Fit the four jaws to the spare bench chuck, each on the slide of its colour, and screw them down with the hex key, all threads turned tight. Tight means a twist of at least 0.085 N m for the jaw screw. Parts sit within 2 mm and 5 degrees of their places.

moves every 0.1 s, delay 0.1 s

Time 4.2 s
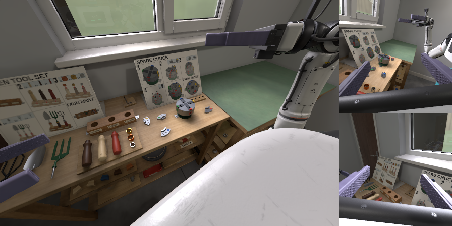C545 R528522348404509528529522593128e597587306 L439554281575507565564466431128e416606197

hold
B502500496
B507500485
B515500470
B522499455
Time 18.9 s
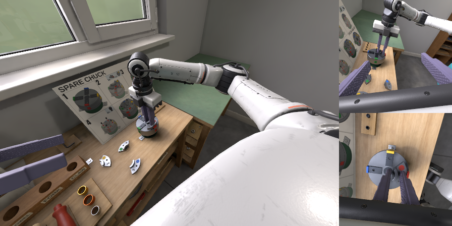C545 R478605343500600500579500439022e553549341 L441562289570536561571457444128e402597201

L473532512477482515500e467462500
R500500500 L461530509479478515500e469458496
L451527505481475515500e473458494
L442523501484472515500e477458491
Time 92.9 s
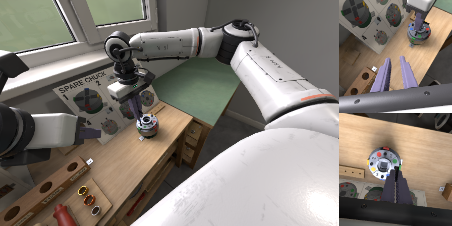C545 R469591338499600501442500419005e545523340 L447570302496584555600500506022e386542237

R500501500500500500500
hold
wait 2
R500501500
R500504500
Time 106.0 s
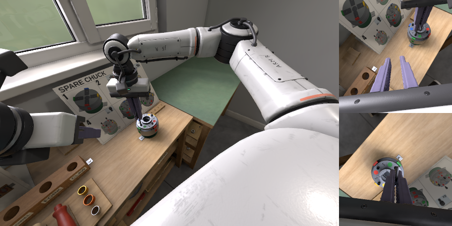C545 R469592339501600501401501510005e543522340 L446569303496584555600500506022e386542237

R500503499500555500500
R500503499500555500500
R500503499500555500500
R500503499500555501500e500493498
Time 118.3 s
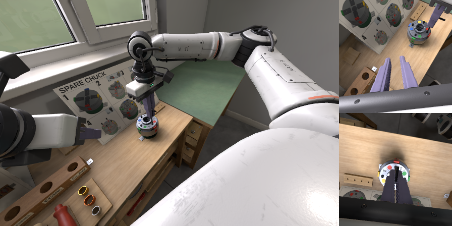C545 R482591340498600501441500420005e558526341 L447570302496584555600500506022e386542237

R499504500
R500506500500504500500
R500504500500524500500
R500502500500546500500
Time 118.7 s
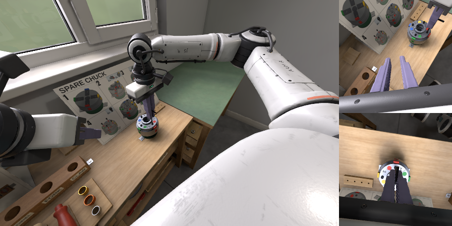C545 R481592340499600501435500424005e557526341 L447570302496584555600500506022e386542237

R500502500500557500500e498495499
R500502500500559500500
R500502500500559500500
R501502500500559500500e499495499
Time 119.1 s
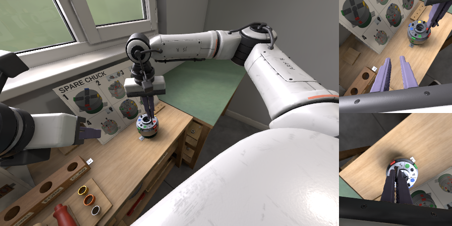C545 R482592340500600502400500498005e557524341 L446570302496584555600500506022e386542237

R501502500500560501500
R500502500500560501500
R500502500500559500500
R500502500500559500500e499494499
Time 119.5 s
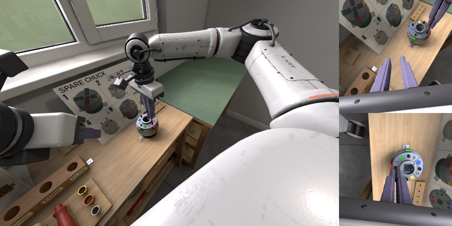C545 R482592340501600502427500569005e556522341 L446569302496584555600500506022e386542237

R500502500500559500500
R500502500500559500500
R500502500500559500500
R500502499500560500500e501493498
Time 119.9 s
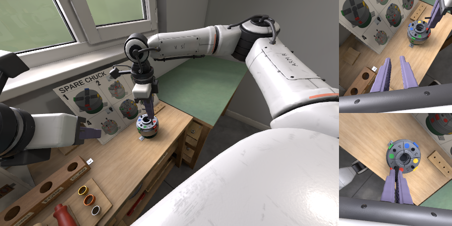C545 R482592340502600499518500598005e555521341 L447570302496584555600500506022e386542237

R499502500501560500500
R499502500501559500500
R499502500500559500500
R499502500500559501500
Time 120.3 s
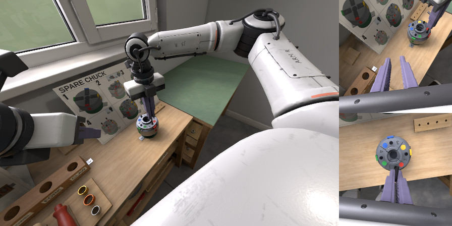C545 R482592340501600498588500547005e556518340 L446569302496584555600500506022e386542237

R499502500500559500500e502492498
R499502500500559500500
R499502500500559500500
R500502500500559500500
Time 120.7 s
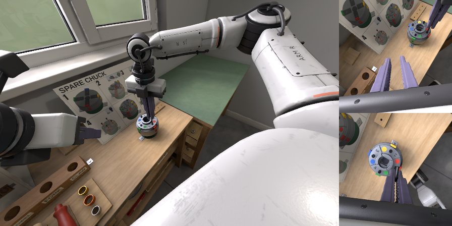C545 R482592340499600498592500461005e556515339 L447570303496584555600500506022e386542237

R500502501500559500500e500491497
R500501501500555500500
R500498500500534500500
R500494500500508500500
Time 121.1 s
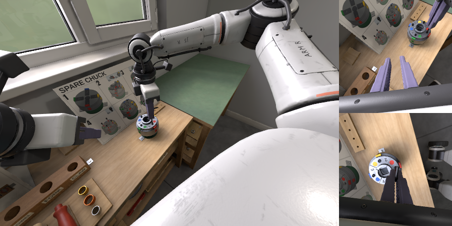C545 R482592340498600499534500406005e557512338 L447570302496584555600500506022e386542237

R500493500500477500500
R500496500500453500500
R500500500500443500500
R500501500500442500500e499506502
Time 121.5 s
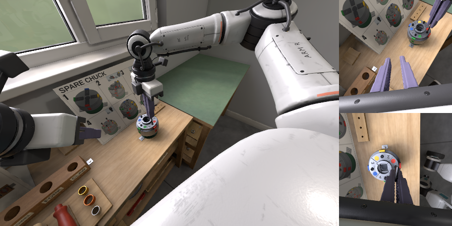C545 R482591340499600498571500429005e557513338 L447570302496584555600500506022e386542237

R501500500500442500500
R501500499500441500500
R500500500500441500500
R500501501500442500500
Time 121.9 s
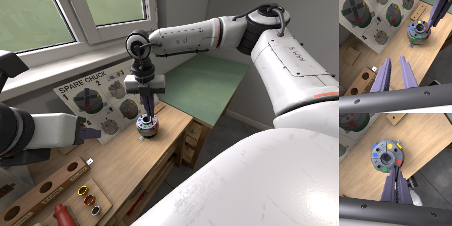C545 R482591340500600498599500511005e556516339 L447570302496584555600500506022e386542237

R500500500500442500500e499504501
R501500500500441501500
R501500500500441501500
R500500501500441500500
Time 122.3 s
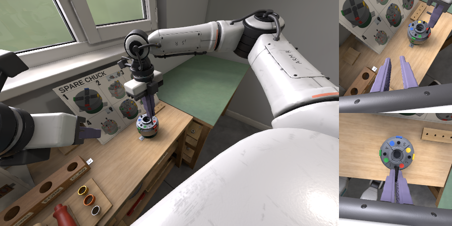C545 R482590340501600499554500584005e556518340 L447569302496584555600500506022e386542237

R500500501500441500500e498504501
R500500501500442500500
R500501500500442500500
R500501500500441500500e502504501
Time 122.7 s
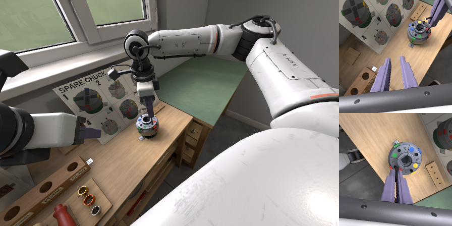C545 R482591340502600500469500595005e556521340 L447569302496584555600500506022e386542237

R499500501500441500500
R499500500500442500500
R500500500500442500500
R500500500500441500500e502502500
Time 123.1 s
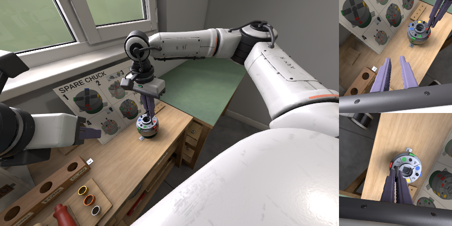C545 R482591340501600502407500536005e556523341 L447570302496584555600500506022e386542237

R499500500500441500500
R499500500500441500500
R500500500500441500500
R500500499500446500500e501501500
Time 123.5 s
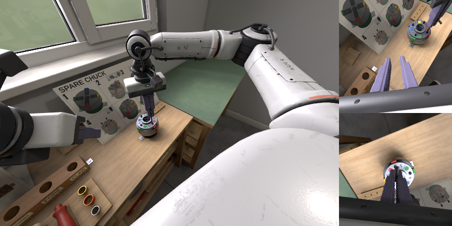C545 R482590340499600501414500450005e557525341 L446569302496584555600500506022e386542237

R500500499500466500500
hold
hold
hold
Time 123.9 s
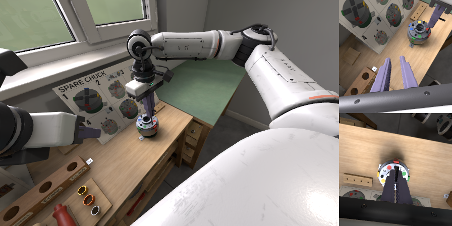C545 R482590340499600501441500419005e558525341 L446569302496584555600500506022e386542237

R499500501
R499501501
R500504501
R500506500501504500500
R500505500501524500500
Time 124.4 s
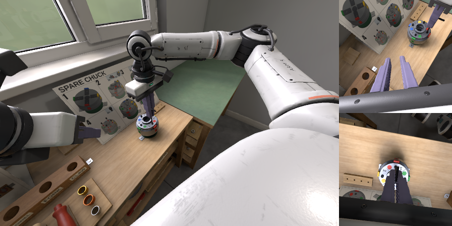C545 R481591340499600501441500420005e557526341 L447569302496584555600500506022e386542237

R500503501500546500500
R500502501500557500500
R500502501500559500500
R500502501500559501500e500494499
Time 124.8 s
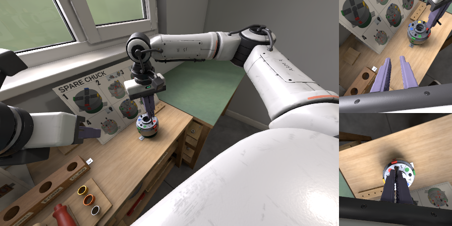C545 R481592340500600502406501465005e557525341 L447569302496584555600500506022e386542237

R500502501500560501500
R500502500500560500500
R500502500500559500500
R500502500500559501500
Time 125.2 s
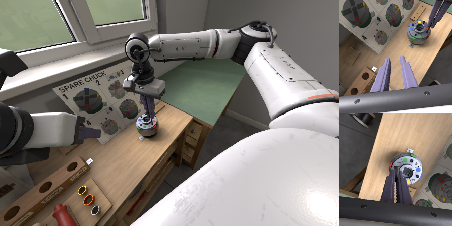C545 R482592340501600501409500541005e556523341 L447569303496584555600500506022e386542237

R500502500500559501500e500495499
R500502500500559500500
R499502500500559500500
R499502500501560500500
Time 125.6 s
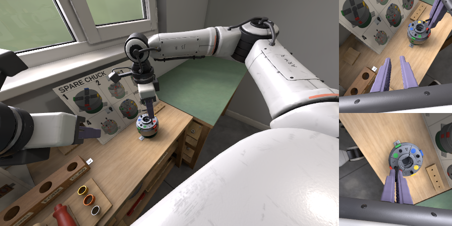C545 R482592340502600500485501599005e556522341 L447569303496584555600500506022e386542237

R499502500501560500500e501494499
R499502500500559500500
R499502501500559501500
R499502501501559500500
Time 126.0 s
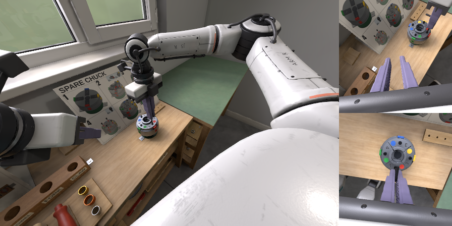C545 R482593340502600498568500574005e555520340 L447570303496584555600500506022e386542237

R499502500501559500500e502493498
R499502500500559500500
R499502501500559500500
R499502501500560500500e502493498
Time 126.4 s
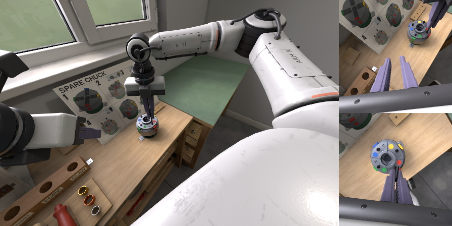C545 R482592340500600498600500494005e556517340 L446569302496584555600500506022e386542237

R499502501500560500500
R499502501501559500500
R499502501501555500500
R499498501500534501500
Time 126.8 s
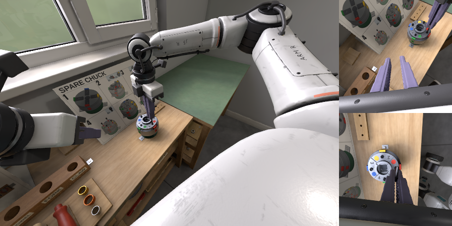C545 R481592340499600499558500418005e556515339 L446569303496584555600500506022e386542237

R499494501500508501500e501494498
R499494500500478501500e501497499
R500497500500454500500
R501500500500443500500
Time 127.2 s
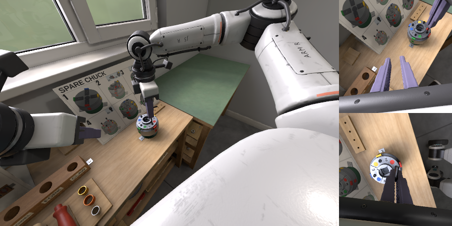C545 R481591340498600499545500411005e557513338 L447569302496584555600500506022e386542237

R500500500500442500500
R501500500500442500500
R501500500500441500500
R500500500500441501500e499504501
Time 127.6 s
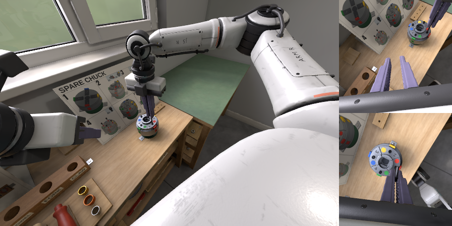C545 R482591340500600498597499477005e557517339 L447569302496584555600500506022e386542237

R500500500500441501500
R500500500500441500500
R501500500500442500500
R501500500500442500500e500503501
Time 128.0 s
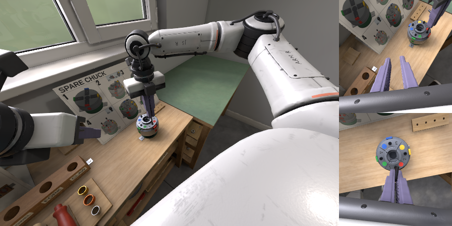C545 R482591340501600498579500562005e556519340 L446569302496584555600500506022e386542237

R500500501500441500500
R500500501500441500500
R500501500500442500500
R500500500500442501500
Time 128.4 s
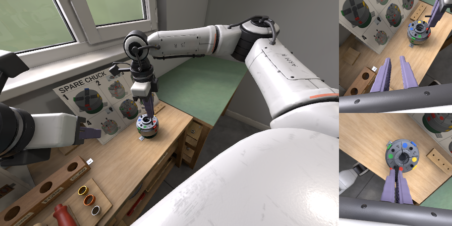C545 R482591340502600500502500600005e556522341 L447570302496584555600500506022e386542237

R500500501500441500500e501501500
R500500501500441500500
R499500500500441500500
R500501500500442500500
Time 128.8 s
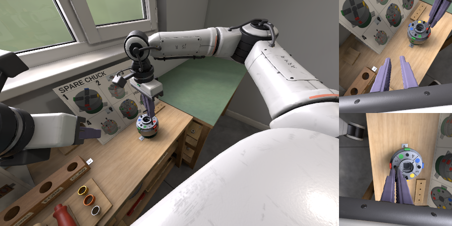C545 R482591341501600502424500564005e556523341 L447570302496584555600500506022e386542237

R500500500500442500500
R499500500500441500500e501501500
R499500500500441500500
R499500500500441500500
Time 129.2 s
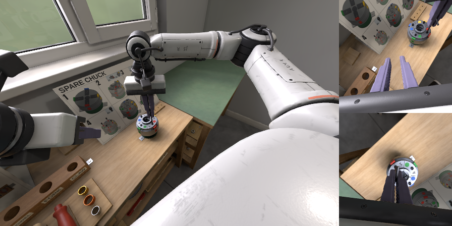C545 R482591340499600502402500481005e557525341 L447569302496584555600500506022e386542237

R500500500500445500500
R500500500501466500500
hold
hold
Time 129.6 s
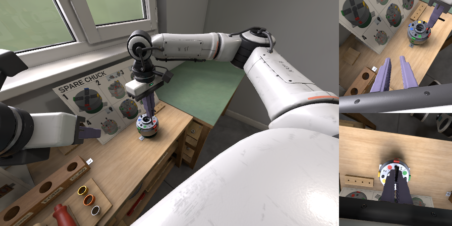C545 R481591340498600501440500420005e558527341 L447569302496584555600500506022e386542237

R500500500500500500500
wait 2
R500500499
R500501499
R500504499
R500506499500504500500
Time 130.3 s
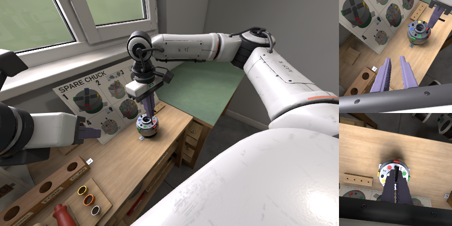C545 R481591340498600501441500419005e558527342 L447569302496584555600500506022e386542237

R500505500500524500500
R500502501499547500500e499497500
R500502501499557500500
R500502500500559500500
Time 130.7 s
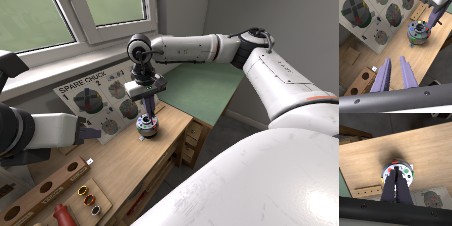C545 R482593340499600501411500455005e557527342 L447570302496584555600500506022e386542237

R500502500501559500500e498495499
R501502500500558500500
R501502500500558500500
R501502500500559500500
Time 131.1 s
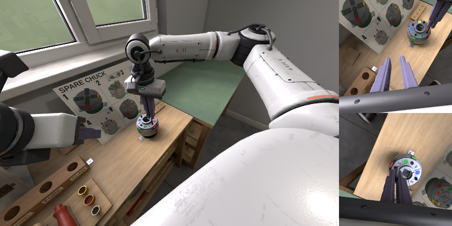C545 R482592340501600502405500531005e556525341 L446570302496584555600500506022e386542237

R501502500500559500500e499495499
R501502500500559500500
R500502499500559500500
R500502499500559500500
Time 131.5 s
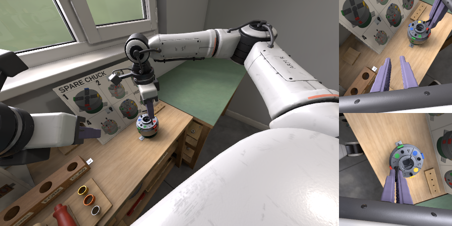C545 R482592340502600500475500597005e556523341 L447569302496584555600500506022e386542237

R500502499500559500500e500494499
R500502499500559500500
R500502499500558500500
R500502500499558500500
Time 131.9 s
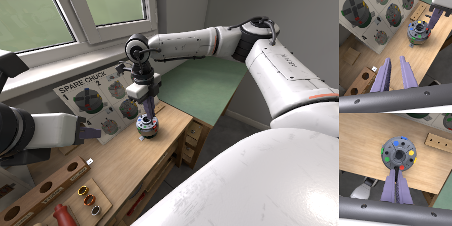C545 R482593340501600499559500581005e556521341 L447570303496584555600500506022e386542237

R500502500499559500500e501493498
R500502499500559500500
R500502499500558500500
R500502500500558500500
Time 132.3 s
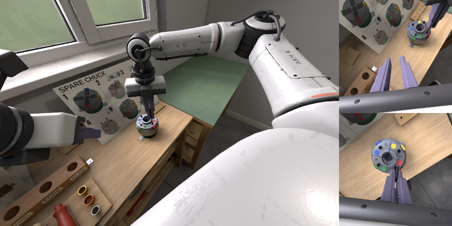C545 R482592340500600499600500505005e557519340 L446569302496584555600500506022e386542237

R499502500499559500500
R499502500499559500500
R499502500500559500500e500492498
R499502500500555500500
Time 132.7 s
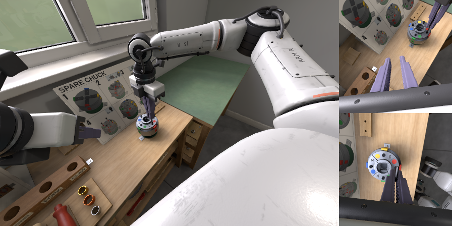C545 R482592340499600499575500433005e557517339 L446569303496584555600500506022e386542237

R499498500500534500500
R500494500499507500500
R500494499500477500500
R500497499500454500500
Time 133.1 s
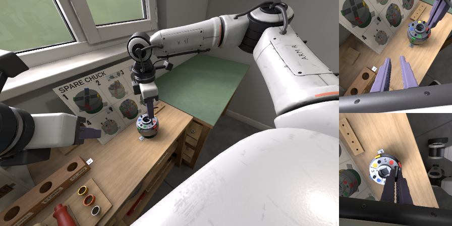C545 R482591340498600499538500408005e557515339 L447570302496584554600500506022e386542237

R500500500500443500500e500504501
R501500500500441500500
R501499500500441500500
R500500500500442500500
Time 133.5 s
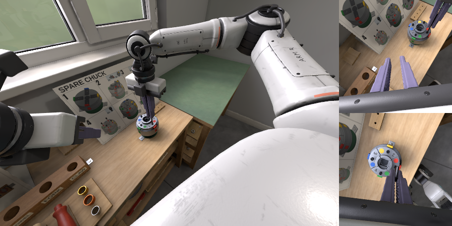C545 R482591339500600498595500468005e557516339 L446569302496584555600500506022e386542237

R500501500500442500500
R500501500500441501500
R501500500500441500500e500503501
R501500501500441500500
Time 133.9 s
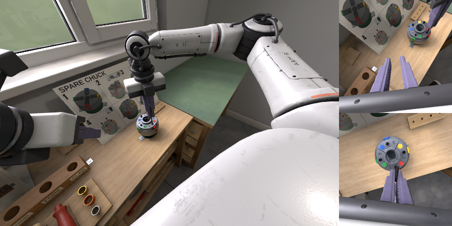C545 R482591340501600498585500553005e556520340 L447569302496584555600500506022e386542237

R500500501500441500500
R500500501500442500500
R500500500500442500500
R500500500500441500500e500501500
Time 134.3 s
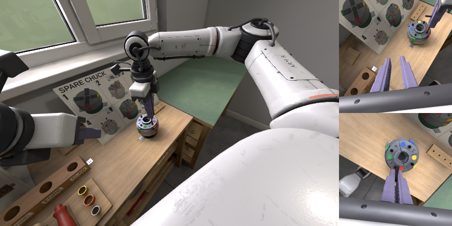C545 R482591340502600500512500599005e556522341 L447570302496584555600500506022e386542237

R500500500500441500500
R500500501500442500500
R500501501500442500500
R500500500500441500500
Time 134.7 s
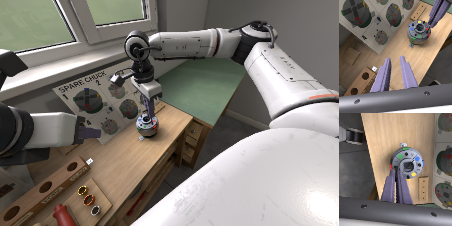C545 R482591340501600502431500572005e556524341 L446569302496584555600500506022e386542237

R499500500500441500500e501501500
R499500500500441499500
R499500500500441500500
R500501499500442500500
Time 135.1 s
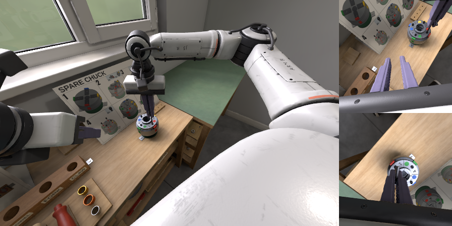C545 R482591340500600502400500491005e557525341 L447569302496584555600500506022e386542237

R500500500500442500500
R500500500500445500500
R500500500500466500500e500499500
R500500500501488500500
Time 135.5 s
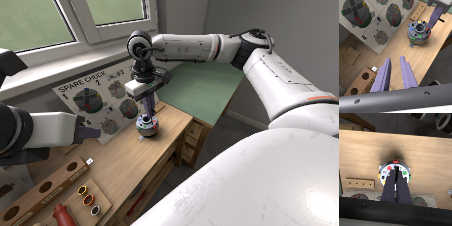C545 R482591340498600501438499421005e558528342 L447569302496584555600500506022e386542237

hold
R500500500500500500500
hold
hold
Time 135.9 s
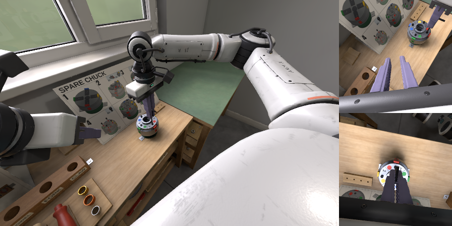C545 R482591340498600501442500419005e558527341 L447569302496584555600500506022e386542237

R500501500
R500504500
R500506500500504500500
R500504501500524500500
R500502501500545500500
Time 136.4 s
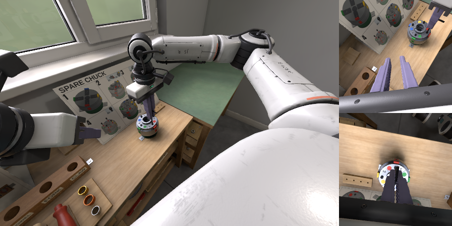C545 R482593340498600501440500420005e558528342 L447569302496584555600500506022e386542237

R500502501500555500500
R500502501500557500500
R500502500500557500500e498494499
R500502500500557500500
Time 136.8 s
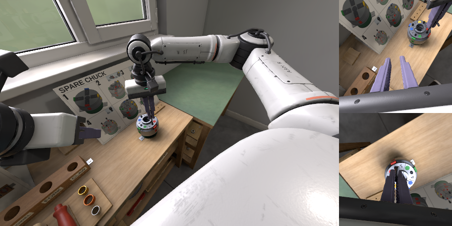C545 R482593340500600502401500483005e557527342 L446569303496584555600500506022e386542237

R500502500500557500500
R501502500500557500500
R501502500500557500500
R500502500500557500500e499494499
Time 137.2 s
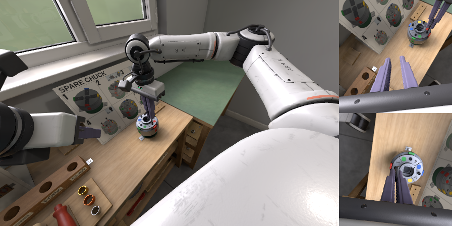C545 R482593340501600501423500564005e556525341 L446569302496584555600500506022e386542237

R500502500500557500500
R500502500500557500500
R500502500500557500500
R500502499500557500500
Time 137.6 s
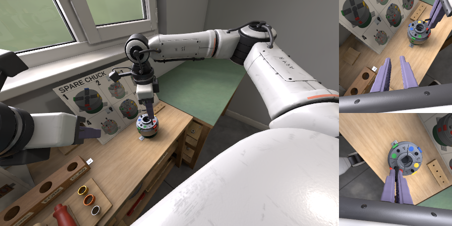C545 R482593340502600500498500600005e556524341 L447569303496584555600500506022e386542237

R500502499500557500500
R500502500500557500500e501494499
R500502500500557500500
R500502500500557500500
